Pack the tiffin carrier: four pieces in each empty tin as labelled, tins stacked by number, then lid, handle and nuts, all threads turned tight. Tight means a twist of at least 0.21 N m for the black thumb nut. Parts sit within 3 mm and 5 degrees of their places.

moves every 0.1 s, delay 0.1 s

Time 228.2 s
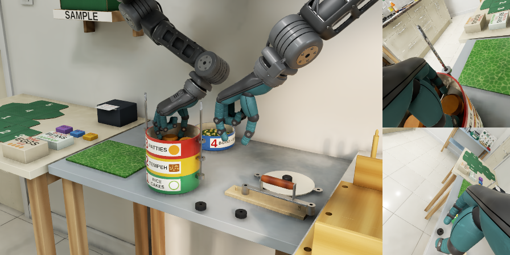C519 R521570445500600499415500552016t515525624i515569626m506543574r490541566e605457433 L484596523495599512597502523028t515484624i515424625m506456570r490460562e459517582

L502470489498500499500r500500503
L505474477496500498500m500500502
L507484466493500498500
L509492464493500498500r500500501
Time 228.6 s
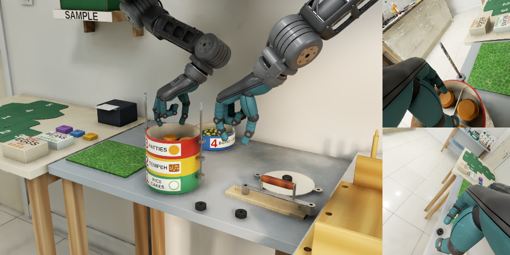C519 R521570445500600499415500552016t515525624i515569626m506543574r490541566e605457433 L486585517497600508597501523028t515484624i515423625m506457574r490460565e460515584

L509497472
L506498484e504505486
hold
L500500499
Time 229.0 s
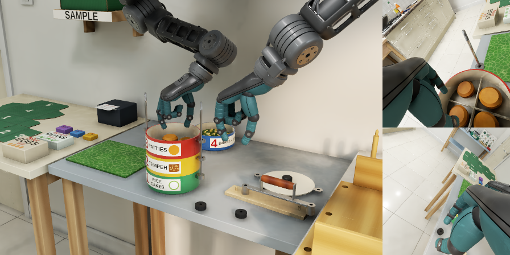C519 R521570445500600499415500552016t515525624i515569626m506543574r490541566e605457433 L489583506498600503597501523028t515484624i515423625m506457574r490460566e463518577

hold
hold
L499496500501493501500t500501500i500499500
L498492501503485501500
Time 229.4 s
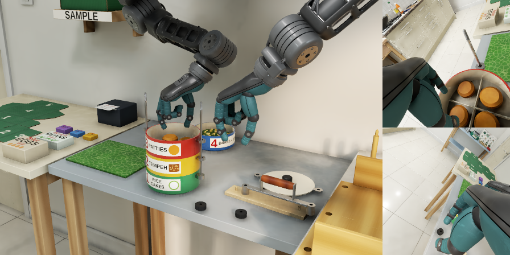C519 R521570445500600499415500552016t515525624i515569626m506543574r490541566e605457433 L489583506498600503597501524028t515484624i515423625m506457574r490460566e463518576

L496491502505477502500
L494493503506473503500
L492496504506470504500
L491498504506469505500
